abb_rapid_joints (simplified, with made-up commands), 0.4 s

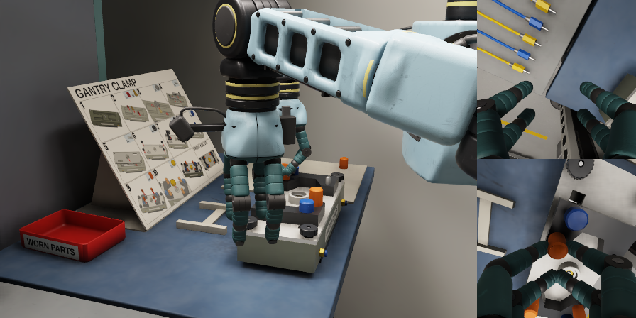R joints 96 34 -91 124 -82 85 76, 334 -46 106, -5 7 -100, -97 -23 3, 14, tips 19 -14 129, 19 17 130, -19 5 126, -19 -5 126. L joints 121 90 -106 135 -80 100 -25, 327 318 148, 0 0 -100, 34 -94 0, 52, tips 18 34 131, 19 -34 131, -19 -34 131, -19 34 131. Torso joints 681. Base. Camera 225 847 370, 21 -94 -26, -98 -22 0
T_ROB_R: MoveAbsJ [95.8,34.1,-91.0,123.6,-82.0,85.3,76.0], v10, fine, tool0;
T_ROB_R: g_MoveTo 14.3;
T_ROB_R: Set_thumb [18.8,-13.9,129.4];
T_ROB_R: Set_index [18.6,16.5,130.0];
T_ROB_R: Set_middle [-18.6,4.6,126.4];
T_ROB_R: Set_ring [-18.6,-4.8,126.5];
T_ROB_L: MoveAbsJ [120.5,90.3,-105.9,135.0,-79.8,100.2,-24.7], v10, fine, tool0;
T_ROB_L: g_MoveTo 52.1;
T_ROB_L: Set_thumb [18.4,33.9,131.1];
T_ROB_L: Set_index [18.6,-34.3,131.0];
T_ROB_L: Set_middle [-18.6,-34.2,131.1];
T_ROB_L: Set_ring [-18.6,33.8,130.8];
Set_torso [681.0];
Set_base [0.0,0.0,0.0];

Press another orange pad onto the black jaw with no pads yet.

T_ROB_R: MoveAbsJ [95.3,34.2,-91.5,123.5,-82.7,84.8,75.7], v10, fine, tool0;
T_ROB_R: g_MoveTo 0.5;
T_ROB_R: Set_thumb [18.8,7.9,119.4];
T_ROB_R: Set_index [18.6,-18.7,107.8];
T_ROB_R: Set_middle [-18.6,-20.4,109.4];
T_ROB_R: Set_ring [-18.6,20.2,109.5];
T_ROB_L: MoveAbsJ [120.5,90.0,-105.9,134.7,-79.7,100.2,-24.7], v10, fine, tool0;
T_ROB_L: g_MoveTo 52.2;
T_ROB_L: Set_thumb [18.4,34.1,131.1];
T_ROB_L: Set_index [18.6,-34.1,131.0];
T_ROB_L: Set_ring [-18.6,34.8,130.8];
Set_base [0.1,0.0,0.0];
